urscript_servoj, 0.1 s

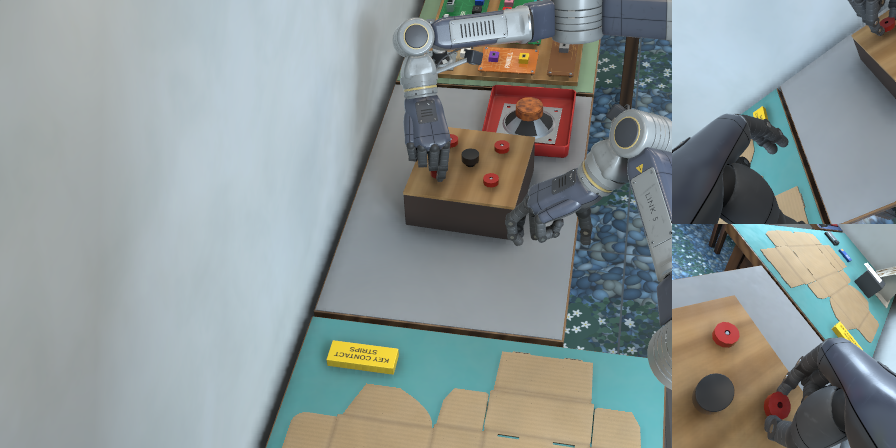R joints 11 83 -72 31 108 -91 -87, 603 -72 100, 0 0 -100, -28 96 0, 12, tips 15 28 124, 16 64 125, 7 45 62, -10 43 56, -22 42 51. L joints 57 82 -65 130 64 -100 62, 401 185 191, 0 0 -100, -100 0 0, 84, tips 15 3 125, 24 -96 125, 7 -96 125, -10 -40 66, -21 -39 59. Torso joints 511. Base. Camera 424 1342 1288, 19 -71 -67, -98 -17 -10
servoj([0.2002, 1.4452, -1.2608, 0.5431, 1.8856, -1.5890, -1.5168]) # right
rq_move(224) # right
set_thumb([0.015, 0.028, 0.124]) # right
set_index([0.016, 0.064, 0.125]) # right
set_middle([0.007, 0.045, 0.062]) # right
set_ring([-0.010, 0.043, 0.056]) # right
set_little([-0.022, 0.042, 0.051]) # right
servoj([1.0011, 1.4275, -1.1403, 2.2718, 1.1220, -1.7366, 1.0872]) # left
rq_move(33) # left
set_thumb([0.015, 0.003, 0.125]) # left
set_index([0.024, -0.096, 0.125]) # left
set_middle([0.007, -0.096, 0.125]) # left
set_ring([-0.010, -0.040, 0.066]) # left
set_little([-0.021, -0.039, 0.059]) # left
set_torso([0.511])
set_base([0.000, 0.000, 0.0000])

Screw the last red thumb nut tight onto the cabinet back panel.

servoj([0.3690, 1.4073, -1.3081, 0.8560, 1.8428, -1.3405, -1.0961]) # right
rq_move(255) # right
set_thumb([0.016, 0.041, 0.121]) # right
set_index([0.017, 0.052, 0.121]) # right
set_middle([0.007, 0.046, 0.063]) # right
set_little([-0.021, 0.041, 0.051]) # right
servoj([0.9991, 1.4308, -1.1353, 2.2685, 1.1267, -1.7391, 1.0861]) # left
rq_move(32) # left
set_thumb([0.015, 0.003, 0.124]) # left
set_ring([-0.010, -0.040, 0.067]) # left
set_little([-0.021, -0.039, 0.060]) # left
set_torso([0.510])
set_base([0.000, 0.000, 0.0001])
